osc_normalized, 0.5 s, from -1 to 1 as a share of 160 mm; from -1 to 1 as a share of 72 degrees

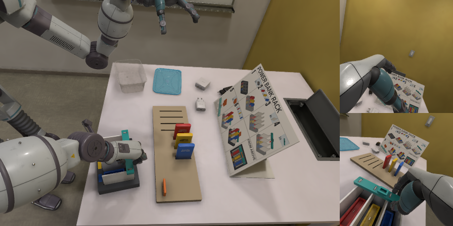R 677 -120 123, -4 15 -99, 90 44 3, 23, tips 22 34 154, 33 77 155, 9 77 154. L 752 288 493, 64 -55 -53, -73 -64 -22, 119, tips 21 14 152, 30 -130 154, 6 -130 154. Base. Camera 845 -520 876, -7 67 -74, 97 20 10

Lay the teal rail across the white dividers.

[0.000, 0.003, -0.022, 0.000, 0.000, 0.000, 0.62, -0.013, -0.072, 0.013, 0.006, 0.048, 0.012, 0.003, 0.028, 0.004, 0.000, 0.000, 0.000, 0.000, 0.000, 0.000, -1.00, 0.000, 0.000, 0.000, 0.000, 0.000, 0.000, 0.000, 0.000, 0.000, 0.000, 0.000, 0.000]
